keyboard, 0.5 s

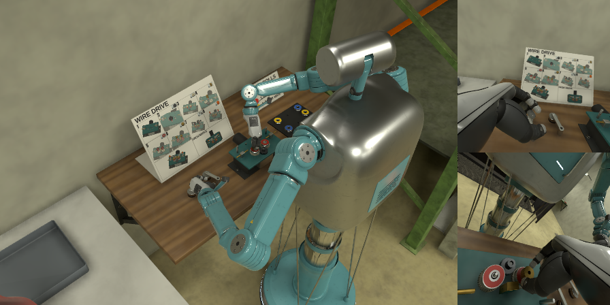R 109 1343 1294, 0 100 0, 11 0 -99, 12, tips 15 27 124, 15 65 125, 7 44 74. L -76 1304 1057, 34 67 66, 89 0 -46, 22, tips 15 -29 125, 24 -66 126, 6 -65 126. Base. Camera 1461, 0 73 68, 100 0 0

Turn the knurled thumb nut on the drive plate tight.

R> f1 w1 i1 e34 x12 thumb 1 14 -4 index 2 -14 -4 middle 0 0 -3
